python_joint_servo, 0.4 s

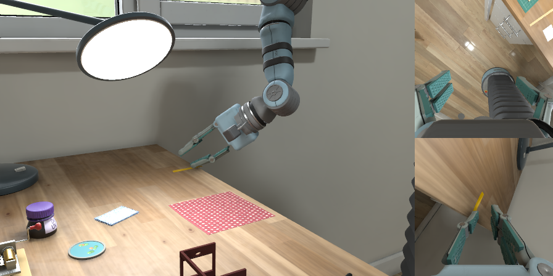R joints -64 60 101 -11 -69 -123, 28 -636 28, -1 -81 -59, 0 -59 81, 29. L joints 70 0 45 0 -115 0, 553 212 236, 0 0 -100, 0 -100 0, 120. Torso joints 348. Camera 873 -375 287, -94 -26 -24, -26 96 0
right.servo_j([-1.124, 1.046, 1.760, -0.186, -1.201, -2.151])
right.gripper.move(0.029)
left.servo_j([1.221, 0.000, 0.787, -0.001, -2.009, 0.000])
left.gripper.move(0.120)
torso.move(0.348)

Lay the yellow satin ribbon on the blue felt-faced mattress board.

right.servo_j([-1.102, 1.100, 1.812, -0.047, -1.360, -2.073])
right.gripper.move(0.036)
left.servo_j([1.219, 0.000, 0.790, 0.000, -2.011, 0.000])
